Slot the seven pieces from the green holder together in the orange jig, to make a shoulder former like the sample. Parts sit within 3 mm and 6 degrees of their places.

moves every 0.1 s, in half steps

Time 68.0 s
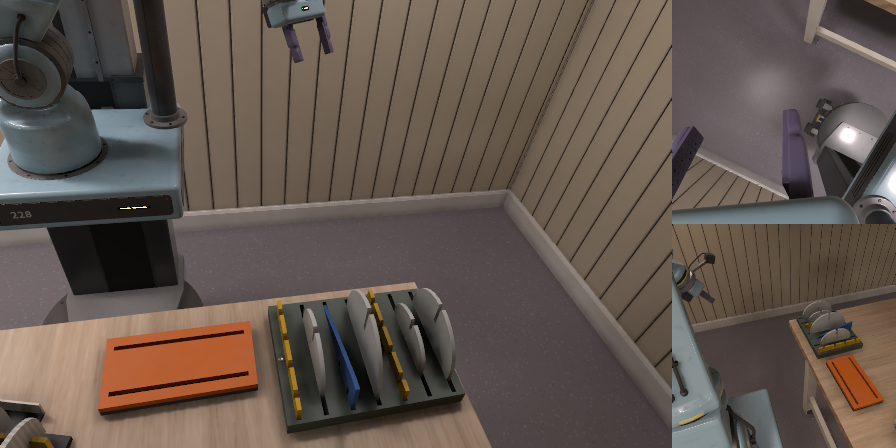C541 R493588456538585462435495424072e417496446

hold
hold
R502502496
R505504489500502500500
R510506480500504500500
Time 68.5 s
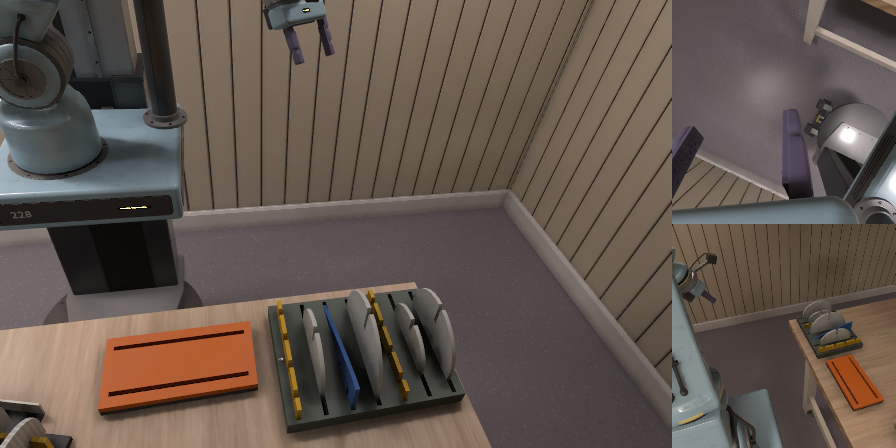C541 R494589455537585462434495425072e417496446

R516508474500506500500
R517512466498506499500
R518514460498508499500e524508483
R520516452499510502500e528508476
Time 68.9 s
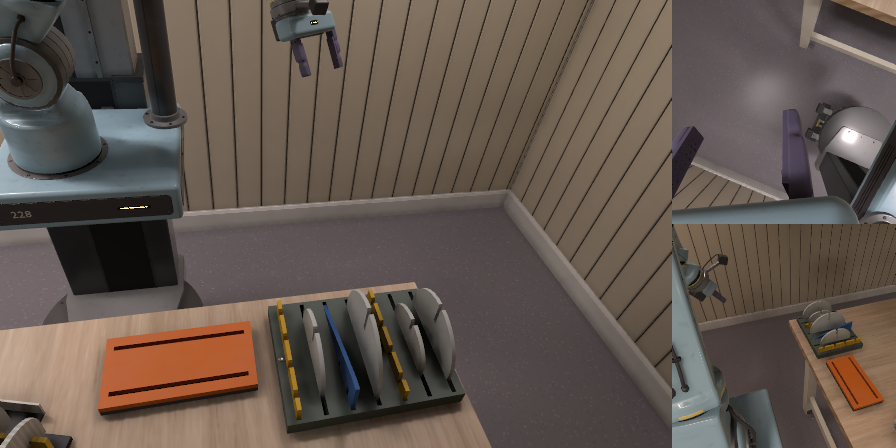C541 R498591447535584459430495429072e421497444

R524518445499510502500e528510476
R522522439500510500500e528512476
R522524431500512500500e531512471
R522524423500514500500e531514466
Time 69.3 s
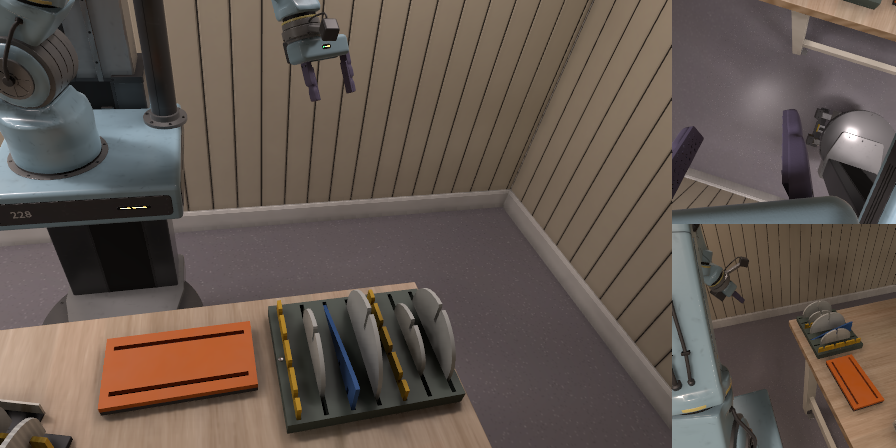C541 R503596433531584456424494435072e427499438

R521528421500514500500e531516462
R516528416500514500500e529516457
R513530410500514500500e527516451
R508532410502514501500e525518448
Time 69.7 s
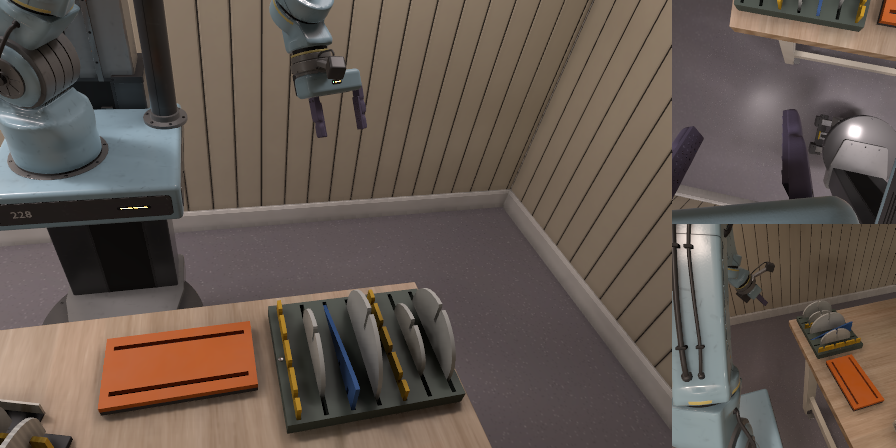C541 R506603414525585453418494444072e434503429

R504532410503516499500e521520446
R499532405503516499500e519520442
R495534405503516499500e515520440
R491532408503514499500e511520440
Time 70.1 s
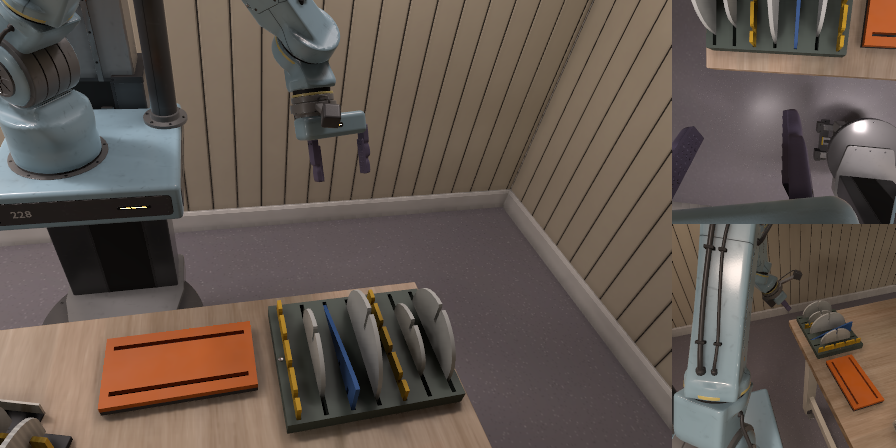C541 R506610394520586452411495454072e438508416

R488532410503514499500e504520439
R484532413503516499500e503522438
R481530418504514497500e497520440
R479528424504512497500e493518444
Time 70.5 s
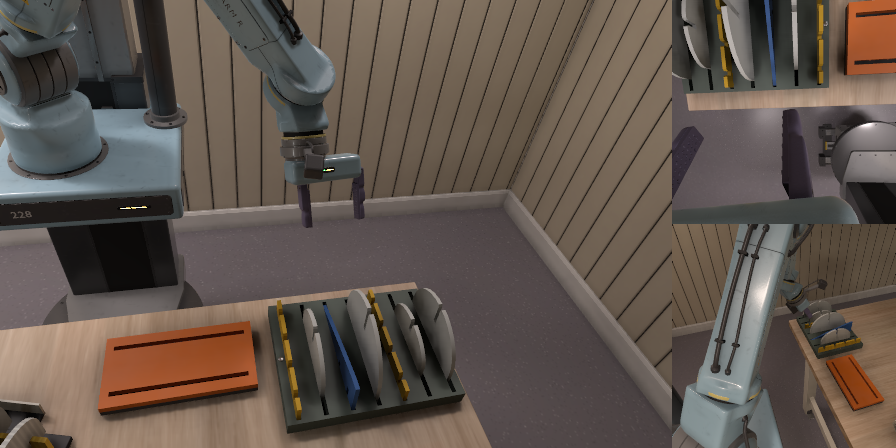C541 R502617375516587452407497464072e439512403

R476526429504512497500e491518448
R478524437503512499500e491518452
R477522443503510499500e491516457
R479518449503510499500e488514462
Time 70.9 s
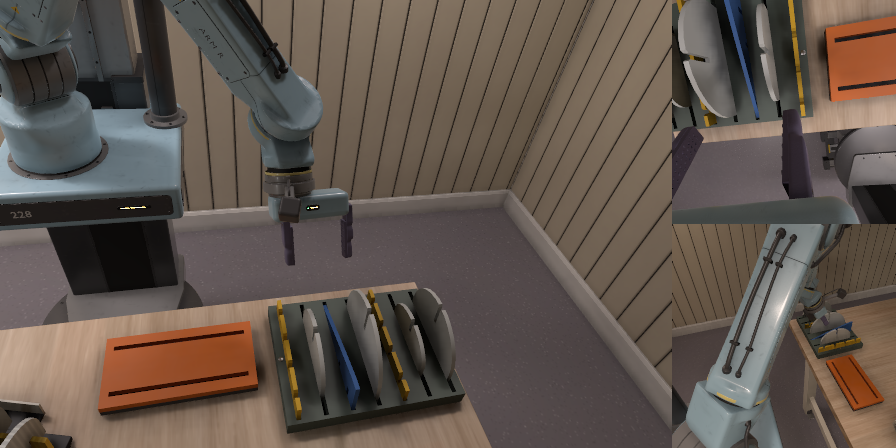C541 R497622362512588453404498472072e437516392

R481516459504508497500e489512469
R485512468501506498500e490508475
R488508476501504498500e492506480
R490506484501504498500e494506486
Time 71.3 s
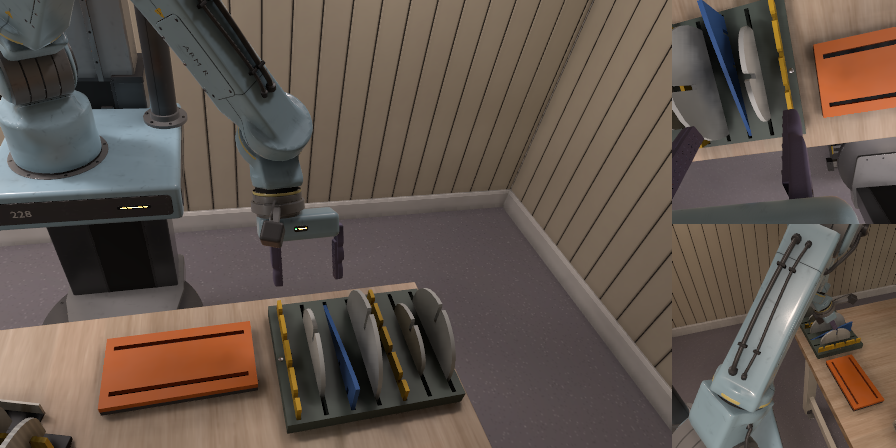C541 R494624355512588454403500476072e435518387

R494504490
R499502497
hold
hold
R500502500500500500460
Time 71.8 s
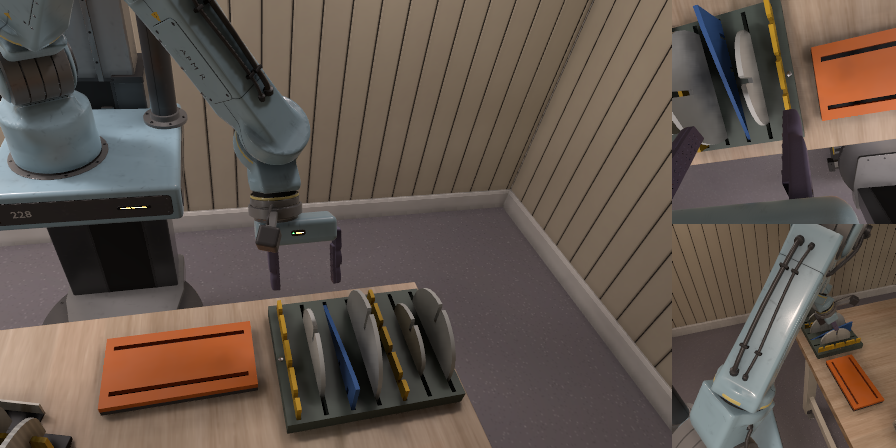C541 R493625354511588454403500477072e434519385

R499502502500500500460
R499504502499500502460
R499506502499500502460
R499508502500500500469
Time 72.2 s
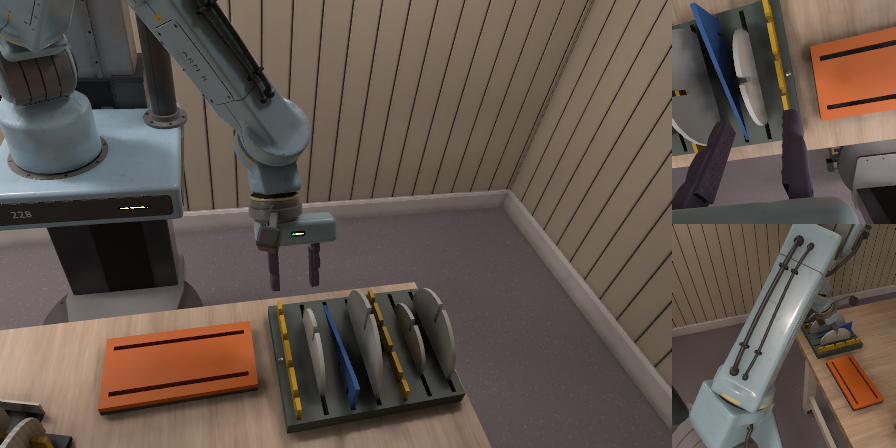C541 R493626355511588454403499477035e435519386

R499510502
R501526503
R500548504499500502500
R501570503
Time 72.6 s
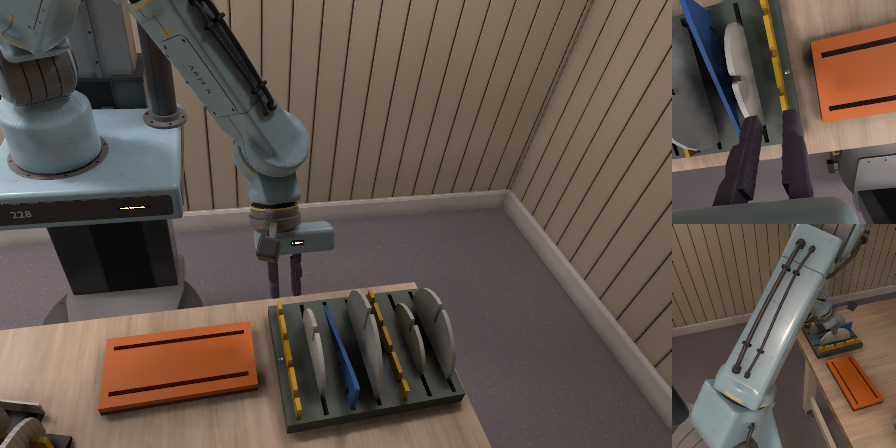C541 R493632355510588454403499477018e438522384

R500582500
R500580500
R499568502
R499546502
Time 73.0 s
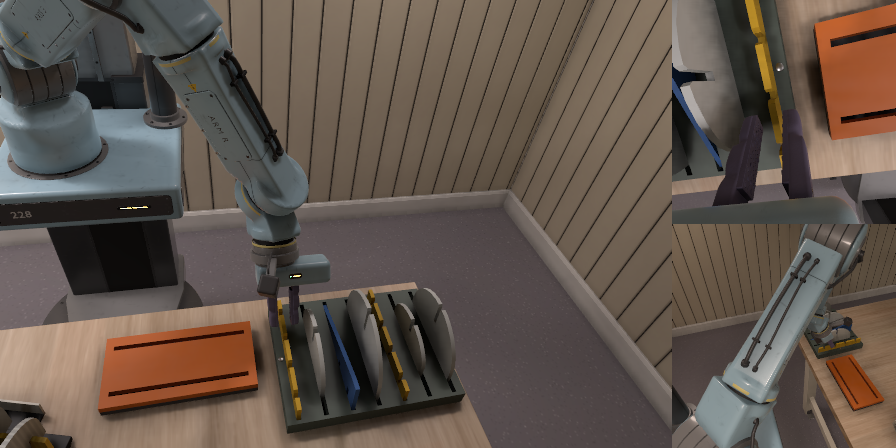C541 R493648355510588453403499477018e447533381

R500528500
R500510500
hold
R500500500
hold
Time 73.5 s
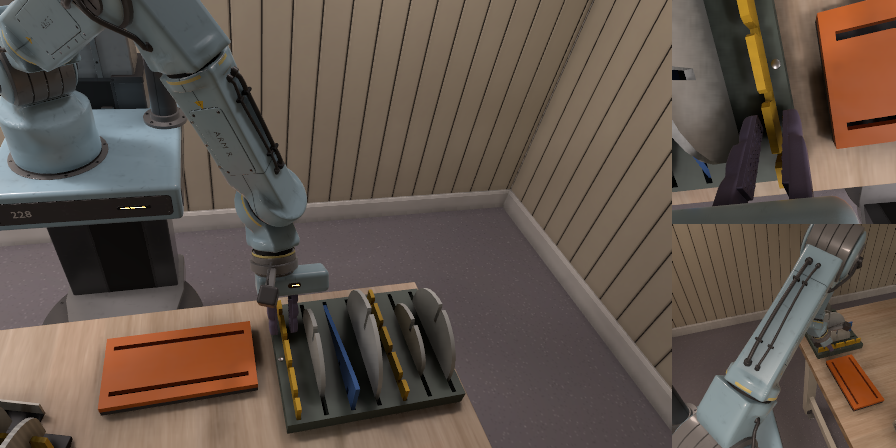C541 R493652355510588453403499477018e448536380

R500500500500500500494
R505500503
R512500504500500500483
hold
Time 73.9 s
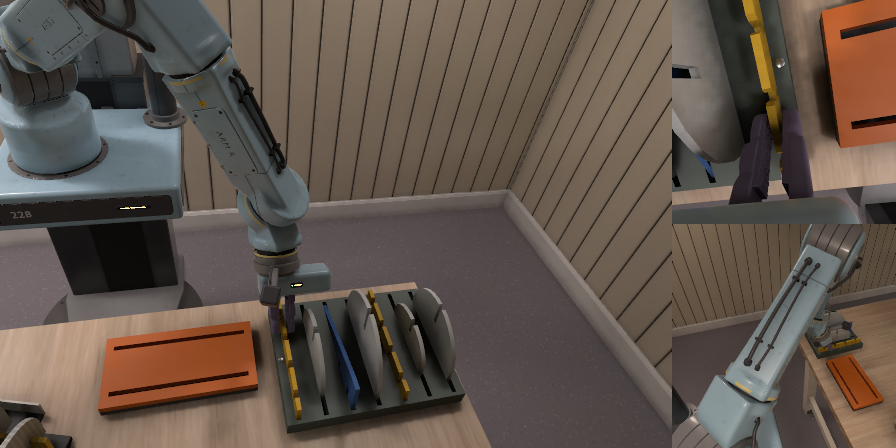C541 R494652356510588453403499477006e449536380

hold
hold
R500496500
R500478500
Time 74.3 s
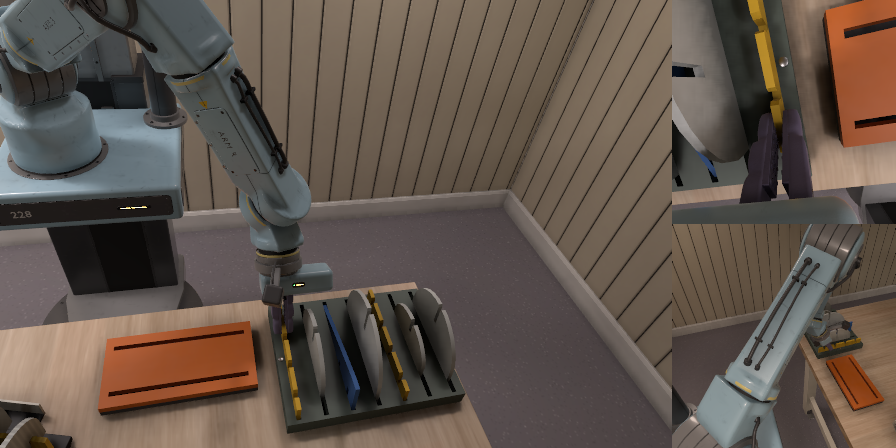C541 R495652356510588453403499477005e449536380

R500458500
R496454498498512499500
R494462495498526499500
R487476491497534501500
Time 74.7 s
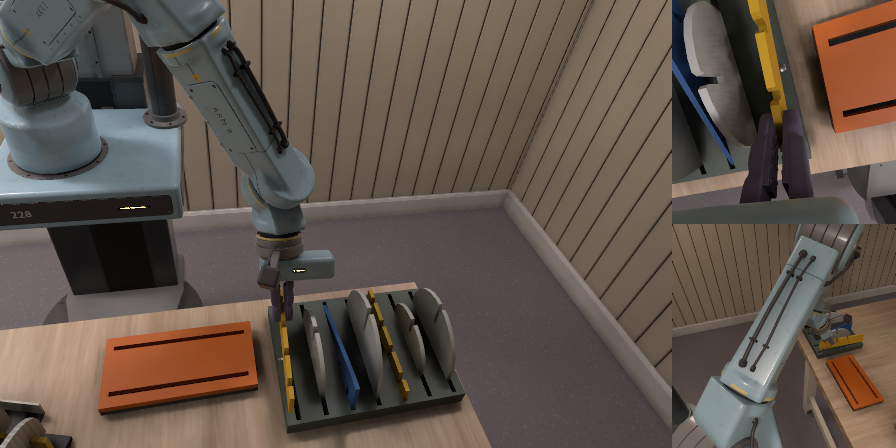C541 R494643355507587452401500486005e446530383

R481488488497538501500
R480494485496538500500e502506496
R480496485496538498500
R480498485496538498500
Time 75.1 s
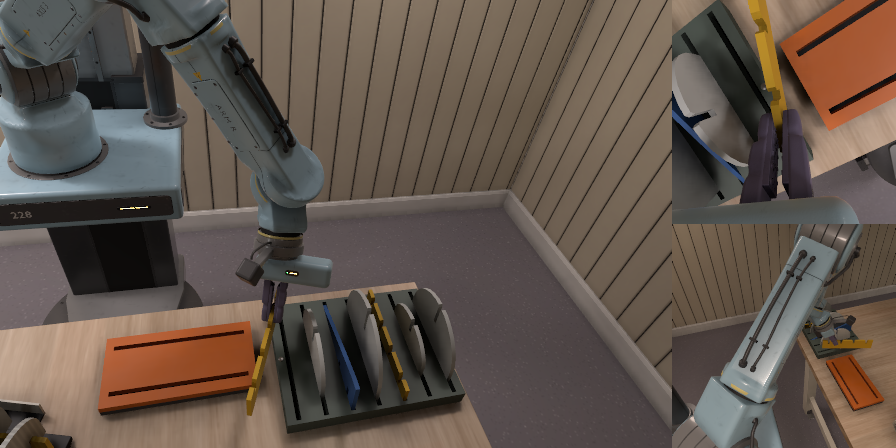C541 R490641352493586450401500514005e446531383

R480500485496538500500
R480500485497538501500
R479500485498538499500
R480500483496538498500
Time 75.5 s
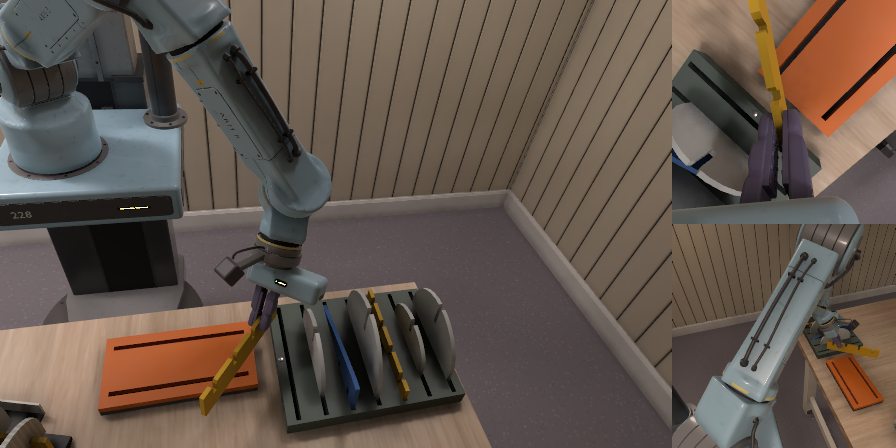C541 R485641349479585452409502542005e447532382

R480500483496538498500
R480500483496538498500
R478502482498538499500
R480502483497538501500
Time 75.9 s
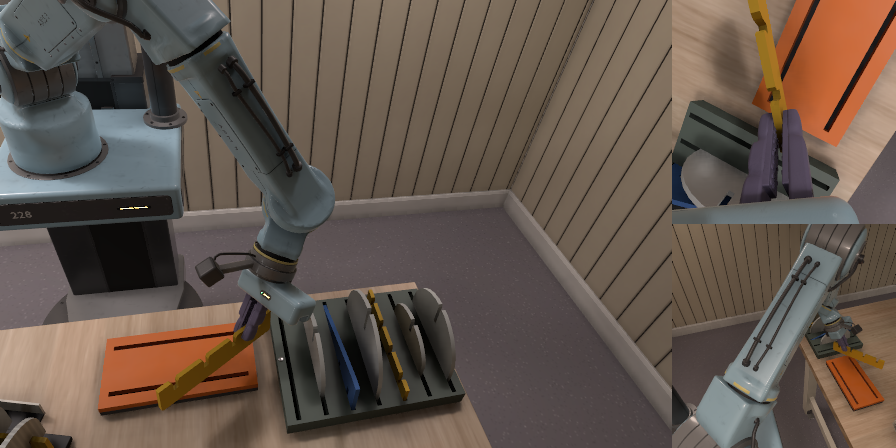C541 R481641345467584458425504566005e447535380

R478502482496538500500
R478504482496538498500
R478504482498538499500
R478504482498538499500
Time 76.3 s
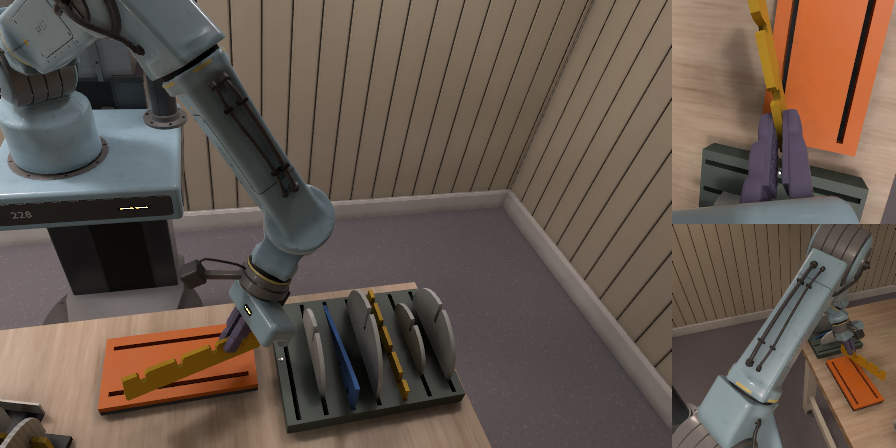C541 R476641341456584467448507585005e447538377

R478506482496538498500
R481510484496534498500e492520476
R487512486498530499500e496520478
R491514491500518500500e500516487
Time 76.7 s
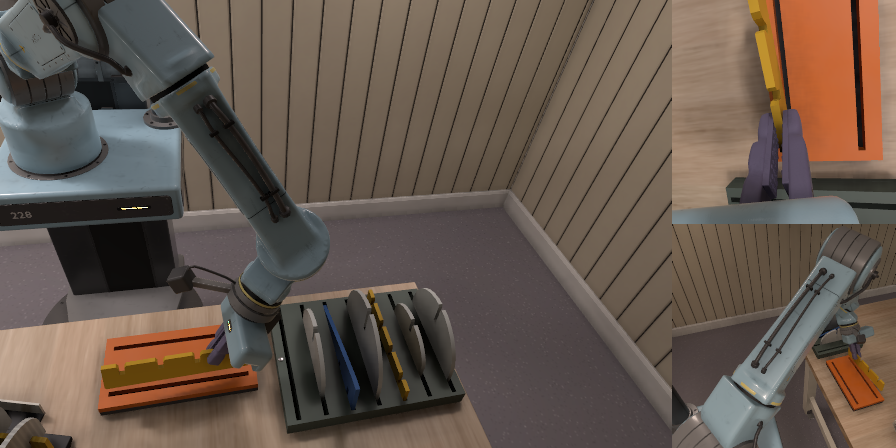C541 R472643338450584477472509596005e446542372

R497516496500508500500e504514493
Re504510497
R500502500
hold
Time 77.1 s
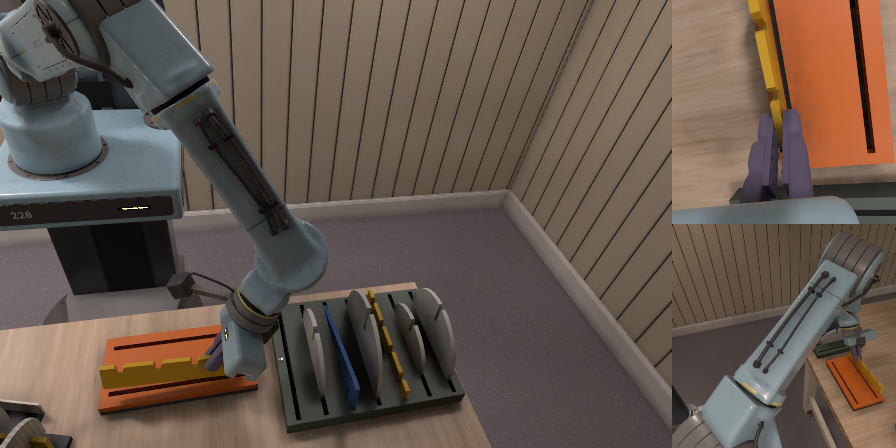C541 R472645338449584479475509596005e447543371

hold
R501508503500502500500
R501516503
R501514503
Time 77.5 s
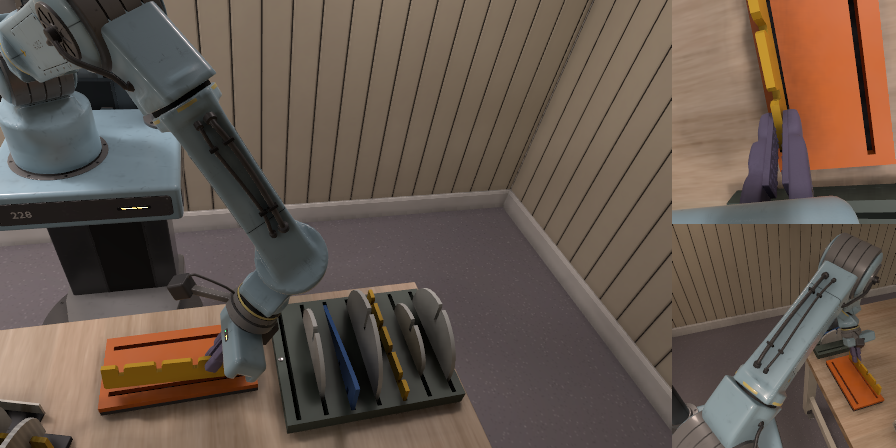C541 R472647338449584480476509597005e447545371

R500508500
R499504502
R500504500504500502500
R501504498511500501500
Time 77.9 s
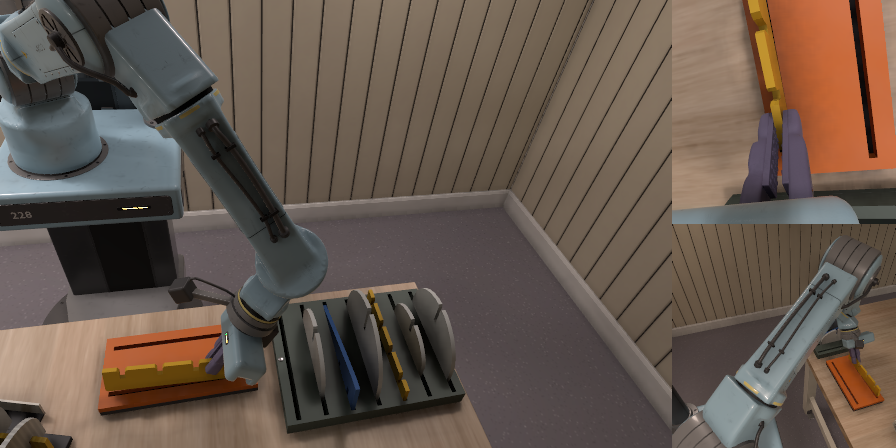C541 R472648338449584480476508597005e447546371

R502508496515500501500
R501508498512500499500
R503508499505500496500
R500508500502500492500
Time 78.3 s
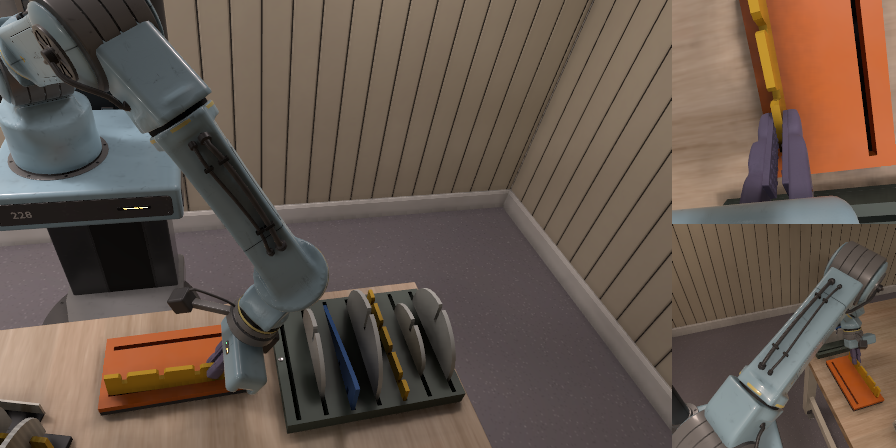C541 R472650338450585487476501597005e446548368

R498508499502502492500
R498504499501502494500
hold
R500502500500500500500
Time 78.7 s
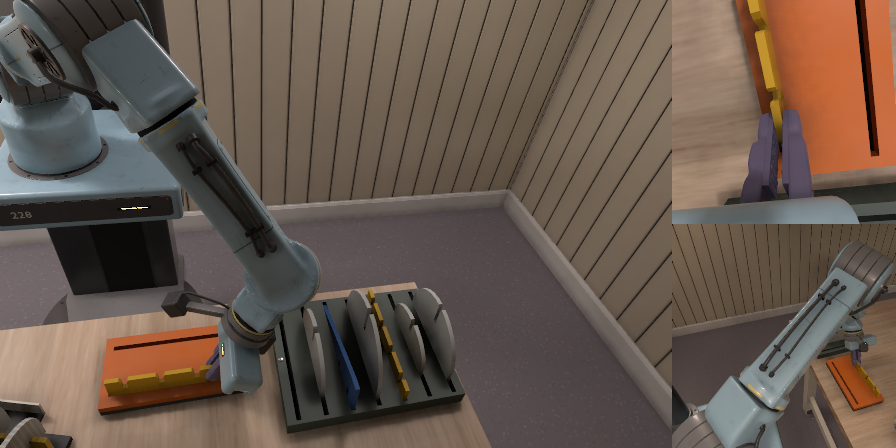C541 R472651337453588488477501597005e444547367

hold
R500502500500500500512
hold
hold
hold
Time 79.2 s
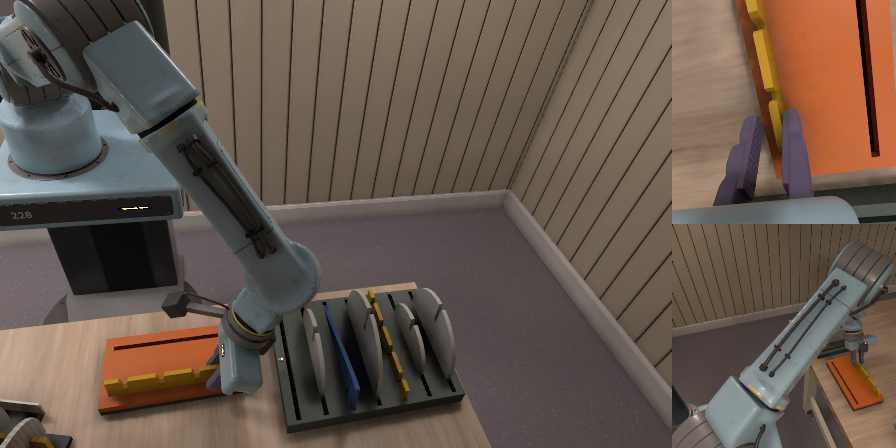C541 R472651337453588488477501597018e444547367

R499498502
R500492504
R500484509500498500500
R504464509500494500500
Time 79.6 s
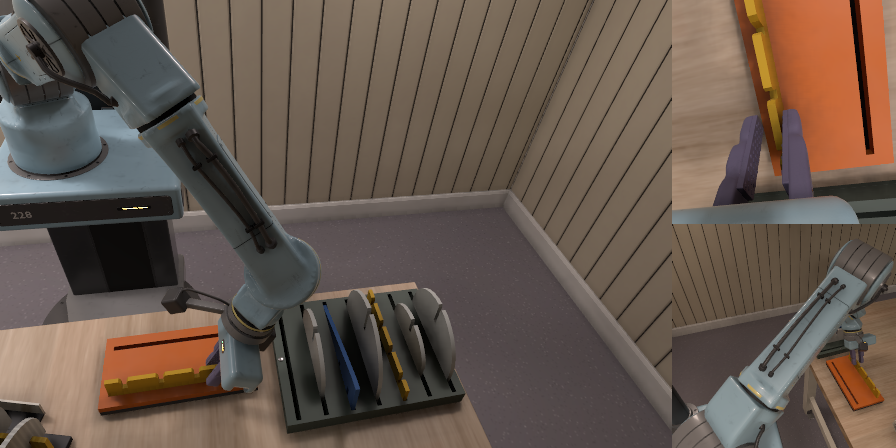C541 R472650338453588488476501597018e444546367

R512444508500488500500
R531442514499476502500
R551452524499466502500
R561460527499462502500
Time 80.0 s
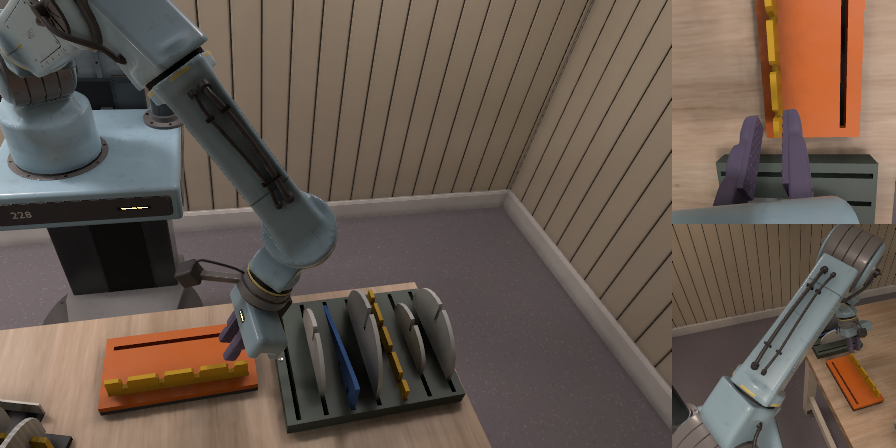C541 R478638342456587480460501592018e445538374

R561464527499462502500
R564466529500462500500
R566464529500462500500
R563466530499462502500e516492526
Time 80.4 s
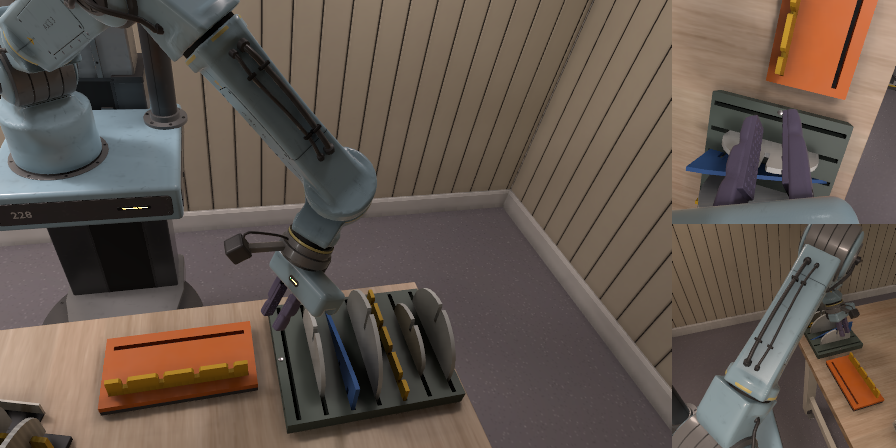C541 R492630348463587468435501576018e449535382

R565468531499462502500
R564468529500462500500
R568466530500462500500
R568466530500462500500
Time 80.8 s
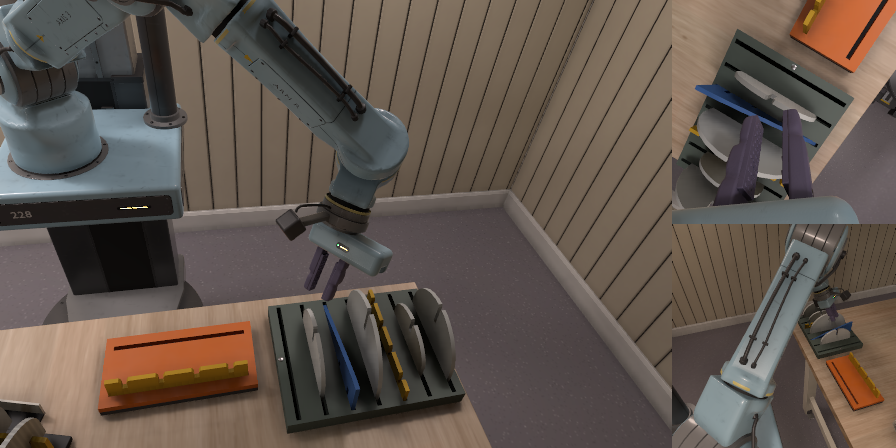C541 R506623355473587458416500555018e453534388

R565470531498462499500
R565476531498462499500
R565488531499462502500
R556520527499462502500
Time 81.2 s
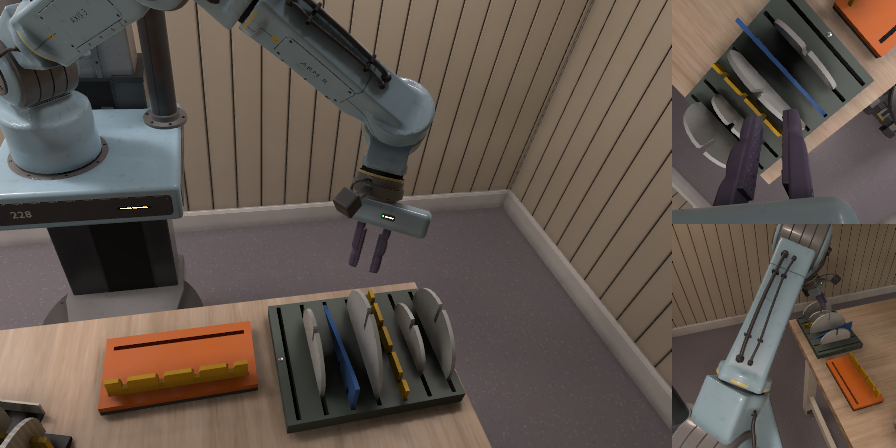C541 R521618362486586451404500528018e457535394

R545550521500462500500
R531568514500462500500
R520574508500462500500
R512578506500462500500e509532478
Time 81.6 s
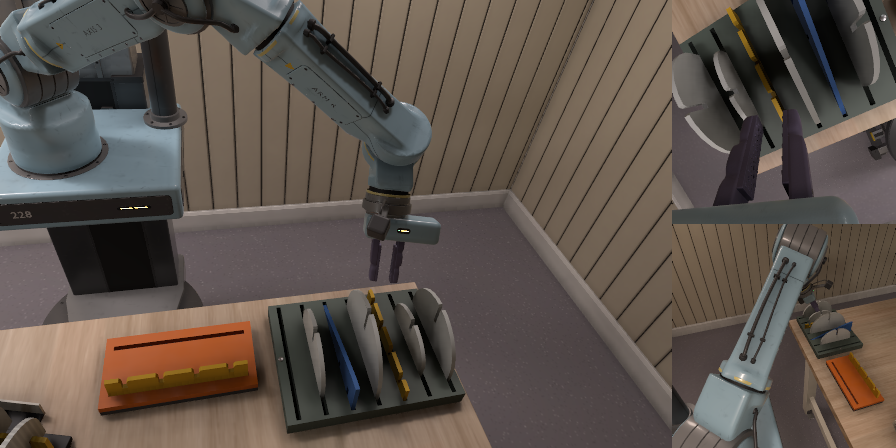C541 R529631365499586449400499499018e462541393

R508580502500462500500
R504578500498470499500
R500572500498482499500
R499556502501492498500
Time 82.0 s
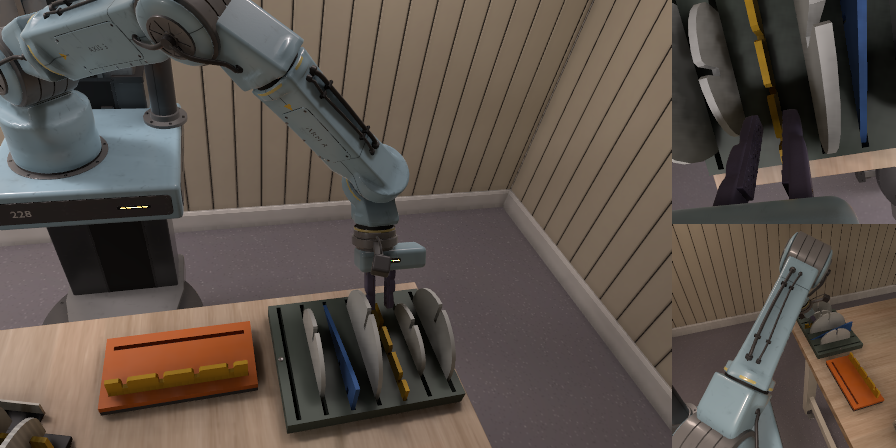C541 R530648365510586449403498477018e465549390

R500534500
R500516500500500500500
hold
hold
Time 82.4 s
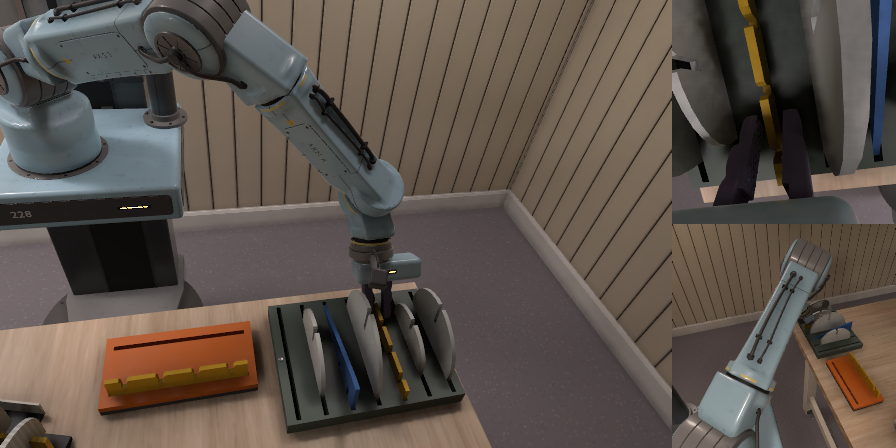C541 R530652365511586450403499476018e466552389

hold
R506498501500500500494
R511496501500500500482
R508498502
hold
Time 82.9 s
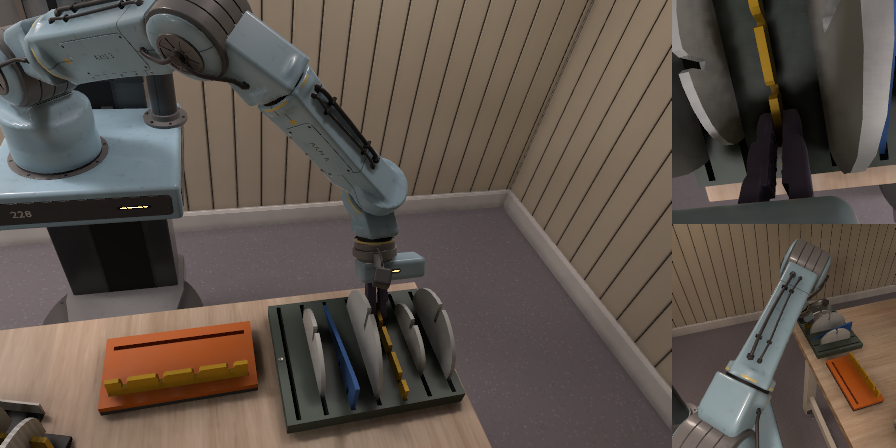C541 R531652366511586450403499476006e466552390

hold
R501496498
R501478498
R500452500
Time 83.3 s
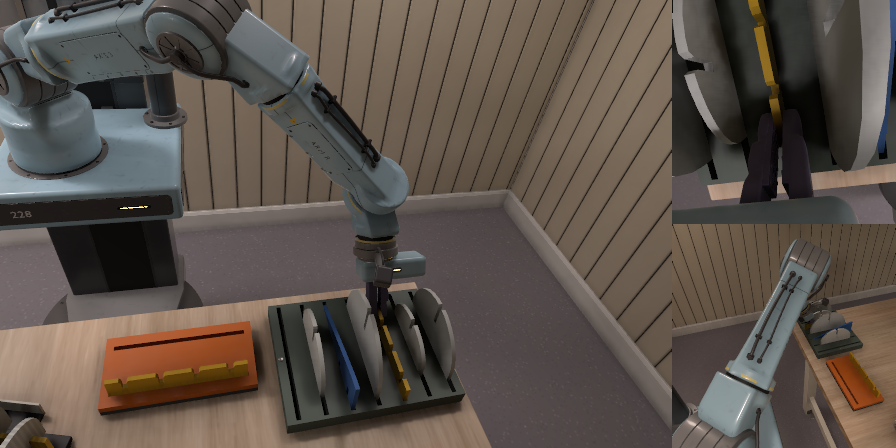C541 R532650365511586450403499476005e466551390

R499424502
R498404499500502500500e467444503
R496406500500514500500e473450509
R492414498498528499500e484460519
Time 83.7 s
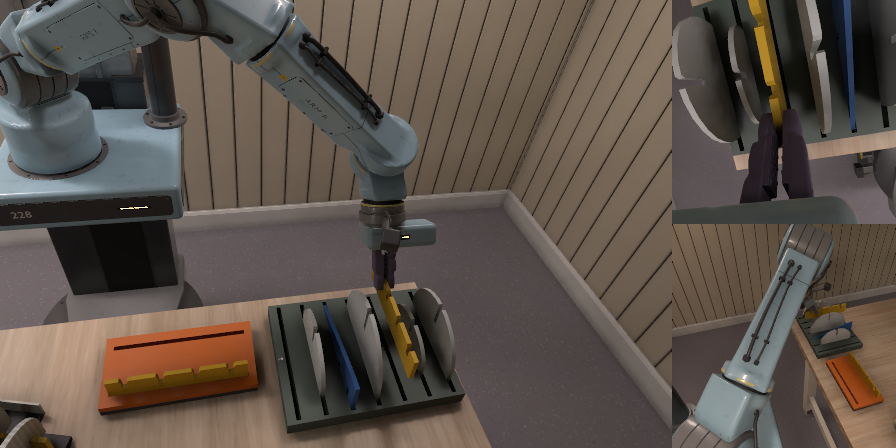C541 R531631365509586449402499481005e460540391

R490424502496534500500
R480432499496536500500
R464450495498538499500
R450468492498538499500
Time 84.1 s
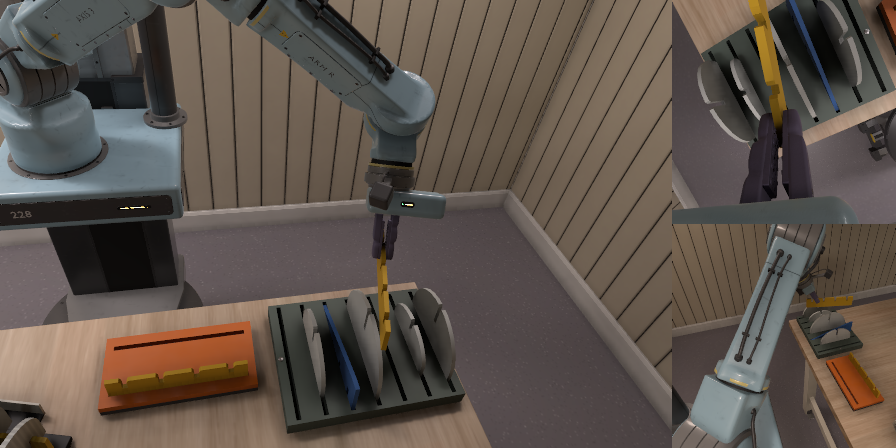C541 R526617365496585447400500508005e458533396

R441494492496538500500
R437518492496538500500
R438532490497538501500
R438532490498538499500
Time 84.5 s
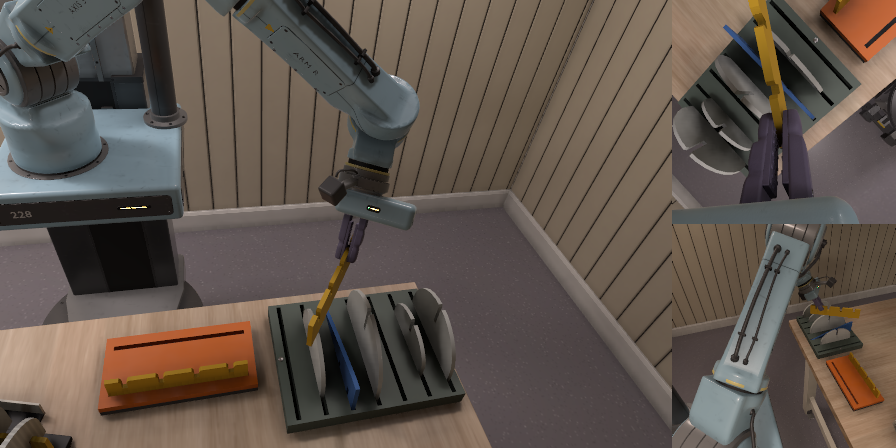C541 R513619363481583448407502536005e455531396

R437534492498538499500
R439532491498538499500e492506480
R440532489497538501500e491508478
R438532490497538501500
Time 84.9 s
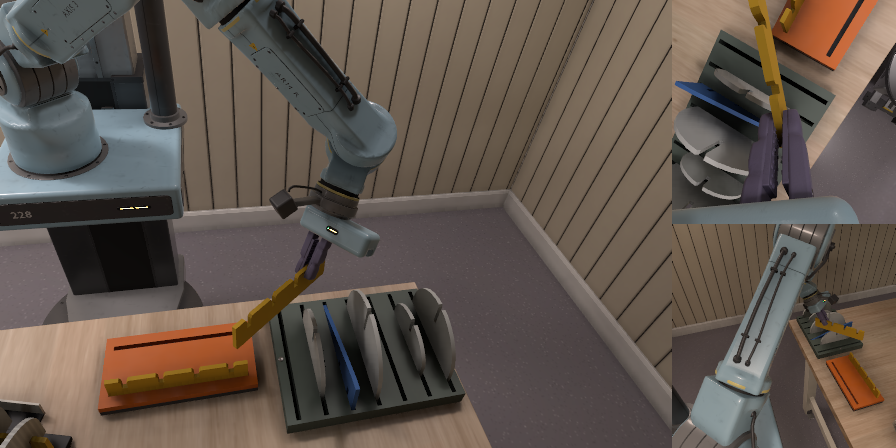C541 R499626361468582454421503561005e454532392

R438532490496538498500
R437532488496538498500
R437534488498538499500
R438534489498538499500
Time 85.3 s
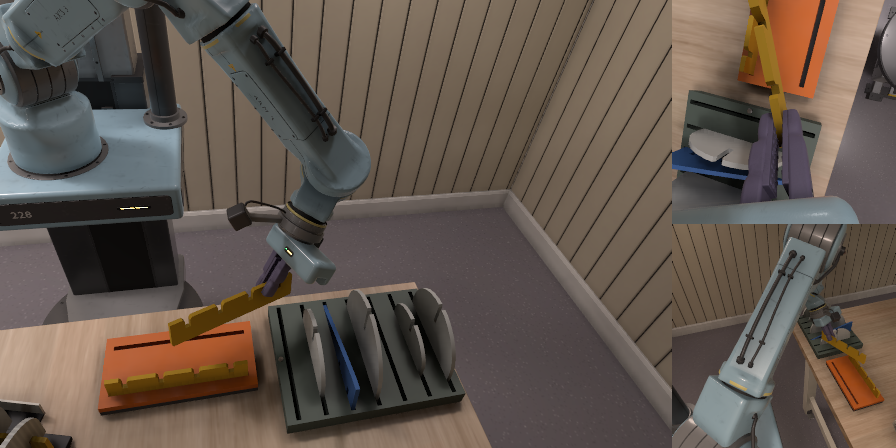C541 R485633359457582463442506581005e452533387

R438534489498538499500
R438534489498536499500
R445534489497534501500
R454532492497530501500
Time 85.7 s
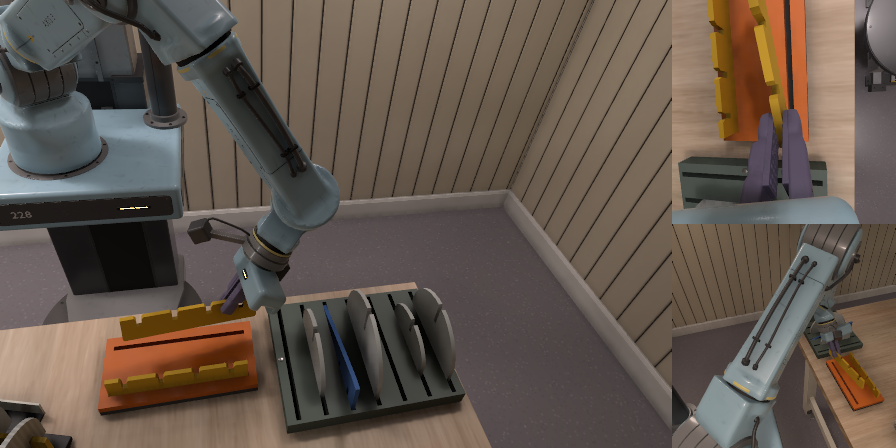C541 R472641356448582474466508594005e449535381

R473530495498520499500
R488524496
R496512498500502500500
hold
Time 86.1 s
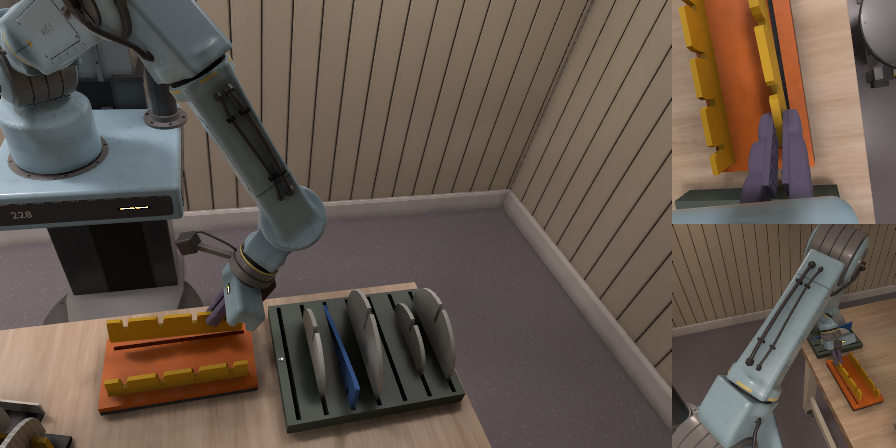C541 R468646356446582479475509596005e449538378

R500500500
hold
R500502500
R500508500500502500500
R500514500
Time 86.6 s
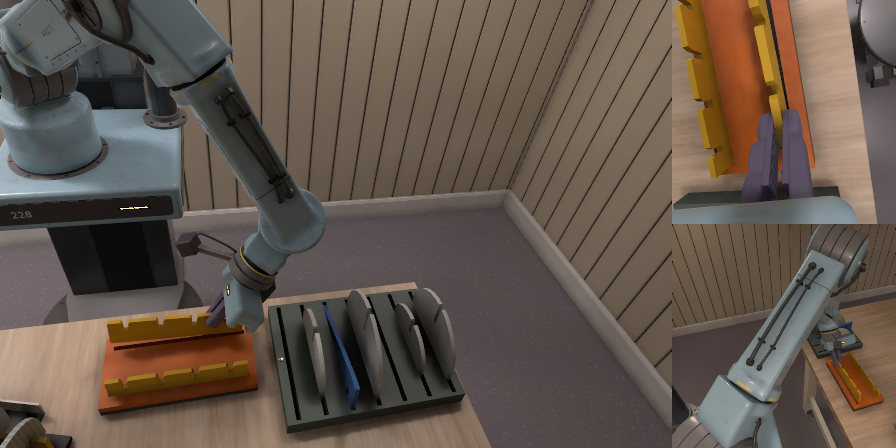C541 R468647356446582479476509597005e449539378

R500512500500502500500
R500506500
R500504500503500499500
R500504500504500500500
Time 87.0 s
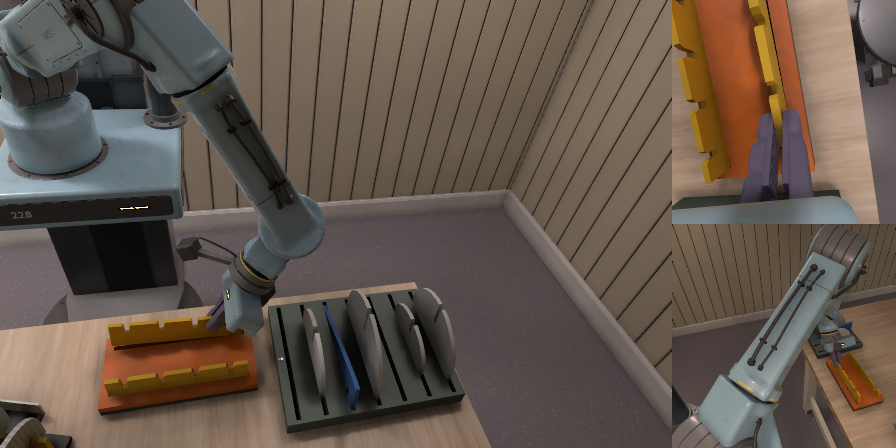C541 R468649356446582480476508597005e450540377

R501504498511502501500
R504506497515502501500
R504508497512500499500
R503508499505500496500
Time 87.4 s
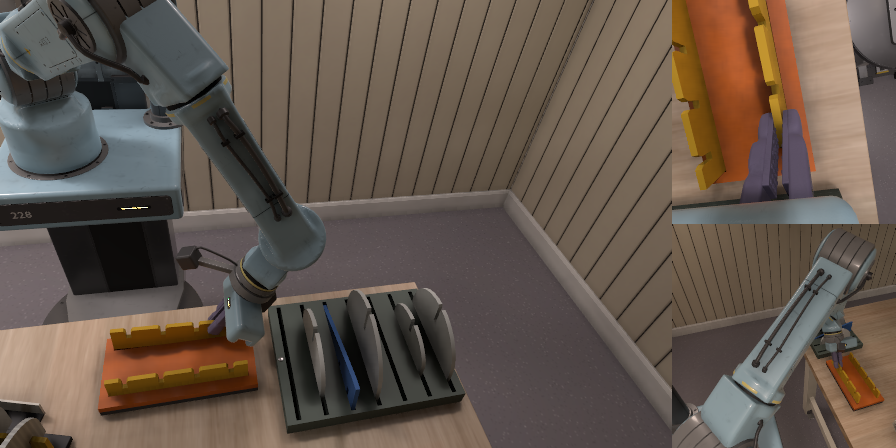C541 R469650355446583487477500597005e449543374

R499508502502500492500e487500486
R497508501502500492500
hold
hold
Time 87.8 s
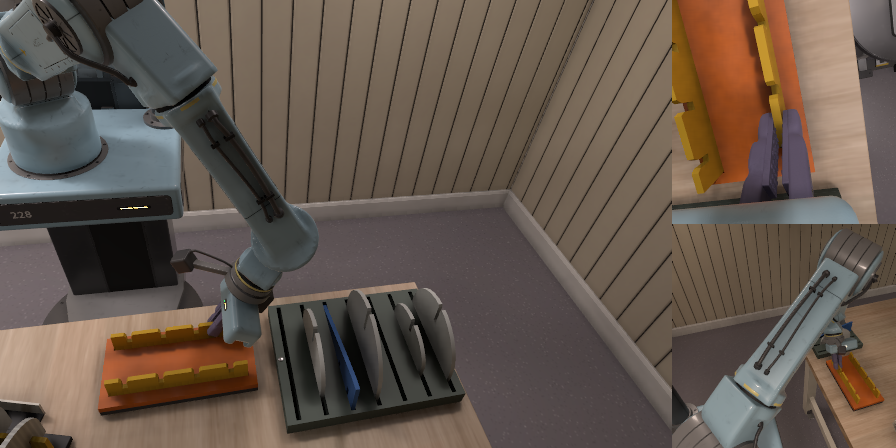C541 R469651355450586488477500597005e446542372

R500502500500500500500
hold
R500502500500500500512
hold
hold
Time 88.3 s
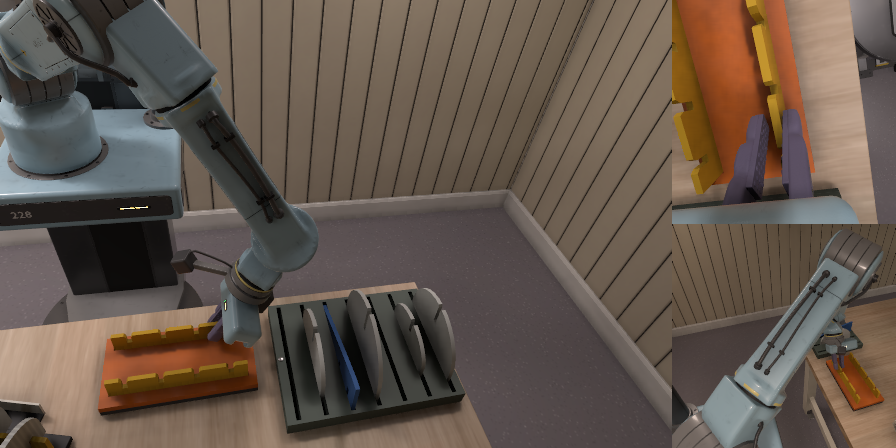C541 R469651355450586488477500597018e446542372

hold
R500498500
R498492504
R498484508
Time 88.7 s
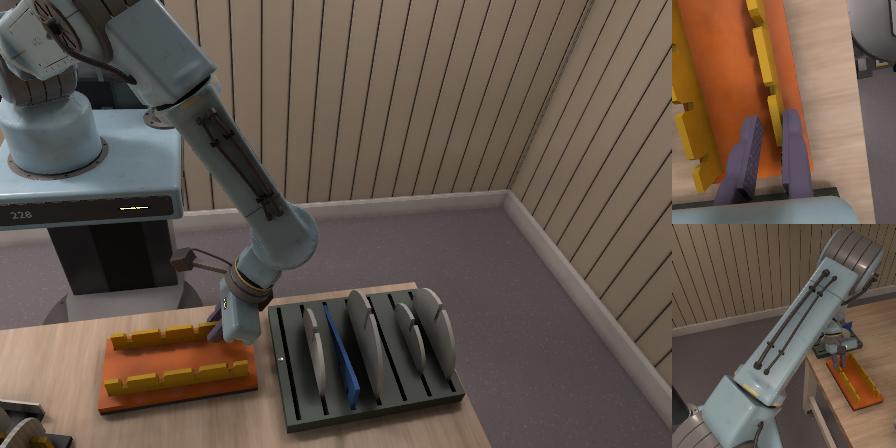C541 R468650356450586488477500597018e446542372

R502466505500494500500
R508452502500488500500
R522454500500476500500
R535466498500466500500
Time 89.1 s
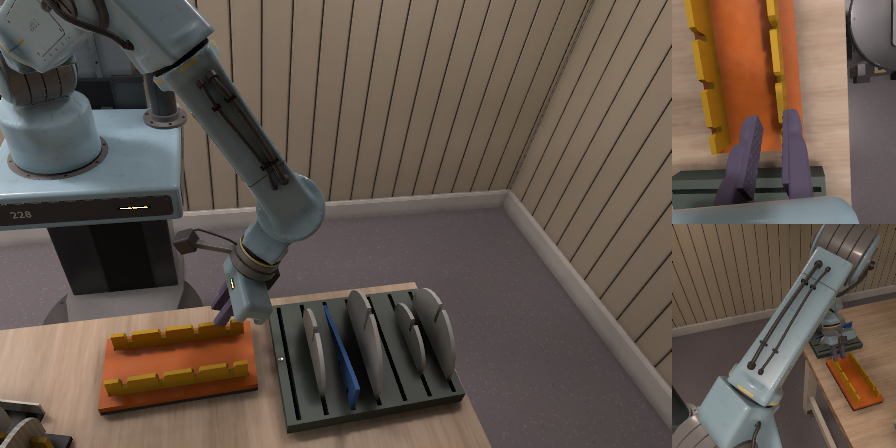C541 R472641356452586482464500593018e445536376

R542474497500462500500
R544478498500462500500
R548480498500462500500
R548482498498462499500
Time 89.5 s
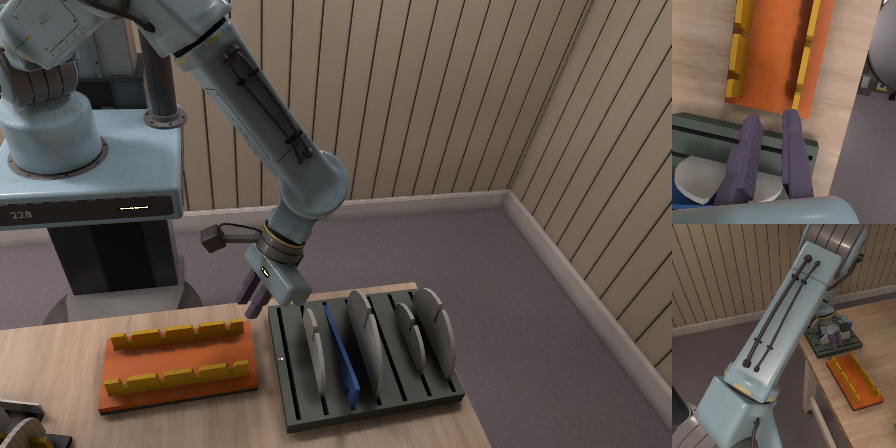C541 R482636356459586469439500579018e447533381

R547480500498460499500
R547480500500460500500
R548482498500462500500
R548484498500462500500
